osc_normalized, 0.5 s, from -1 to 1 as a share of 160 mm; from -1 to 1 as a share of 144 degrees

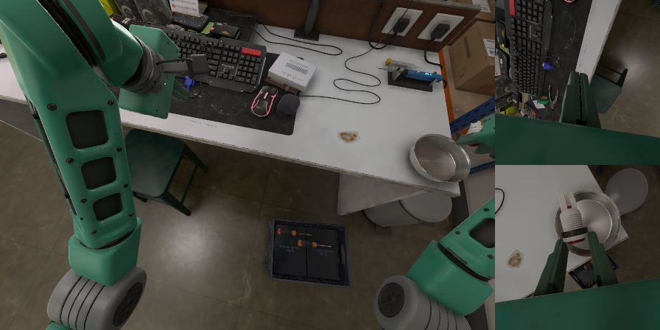R 580 -448 136, 39 -14 -91, -34 -94 0, 31. L 492 199 228, 45 -4 -89, -89 1 -45, 0. Base. Camera 254 13 548, 35 8 -93, 23 -97 0

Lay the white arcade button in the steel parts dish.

[-0.037, -0.095, -0.501, 0.010, 0.023, -0.008, 1.00, 0.000, 0.000, 0.000, 0.000, 0.000, 0.000, 1.00, 0.000, 0.000, 0.000]
